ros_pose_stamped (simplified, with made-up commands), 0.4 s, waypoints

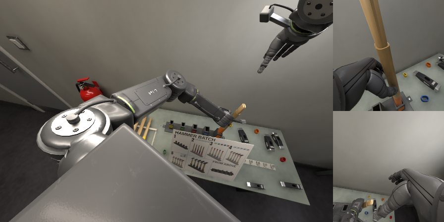R 569 5 627, 0 0 -100, 100 0 0, 81, tips 13 -10 103, 18 89 104, 3 90 105, -11 90 102, -24 88 86. L 607 -41 240, 18 -43 -88, -92 -40 1, 19, tips 13 -18 105, 13 -61 105, 5 -37 53, -9 -36 47, -18 -35 43. Base. Head 39 55. Camera 112 45 834, 44 36 -82, 63 -78 0
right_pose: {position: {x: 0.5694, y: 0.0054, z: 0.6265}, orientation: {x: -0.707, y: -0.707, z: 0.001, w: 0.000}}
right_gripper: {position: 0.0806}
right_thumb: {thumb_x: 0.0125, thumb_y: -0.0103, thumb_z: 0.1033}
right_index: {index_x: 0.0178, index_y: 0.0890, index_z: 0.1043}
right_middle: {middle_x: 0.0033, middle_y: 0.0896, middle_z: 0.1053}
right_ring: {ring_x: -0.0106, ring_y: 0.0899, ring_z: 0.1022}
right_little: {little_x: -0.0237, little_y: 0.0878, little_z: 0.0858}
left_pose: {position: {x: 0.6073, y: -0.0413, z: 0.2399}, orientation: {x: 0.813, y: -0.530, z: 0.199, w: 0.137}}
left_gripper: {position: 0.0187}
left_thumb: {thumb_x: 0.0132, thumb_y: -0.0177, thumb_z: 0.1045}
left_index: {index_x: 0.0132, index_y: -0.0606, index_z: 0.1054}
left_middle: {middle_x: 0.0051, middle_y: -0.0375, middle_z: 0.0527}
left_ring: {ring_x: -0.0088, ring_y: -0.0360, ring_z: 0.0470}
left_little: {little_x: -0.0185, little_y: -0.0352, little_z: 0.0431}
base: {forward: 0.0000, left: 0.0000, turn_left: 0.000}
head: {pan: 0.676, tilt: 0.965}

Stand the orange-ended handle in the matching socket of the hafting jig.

right_pose: {position: {x: 0.5690, y: 0.0054, z: 0.6268}, orientation: {x: -0.707, y: -0.707, z: 0.001, w: 0.000}}
left_pose: {position: {x: 0.6055, y: -0.0411, z: 0.2143}, orientation: {x: 0.813, y: -0.530, z: 0.200, w: 0.136}}
left_gripper: {position: 0.0214}
left_thumb: {thumb_x: 0.0137, thumb_y: -0.0156, thumb_z: 0.1045}
left_index: {index_x: 0.0136, index_y: -0.0630, index_z: 0.1054}
left_middle: {middle_x: 0.0051, middle_y: -0.0375, middle_z: 0.0526}
left_ring: {ring_x: -0.0085, ring_y: -0.0358, ring_z: 0.0467}
left_little: {little_x: -0.0181, little_y: -0.0352, little_z: 0.0431}
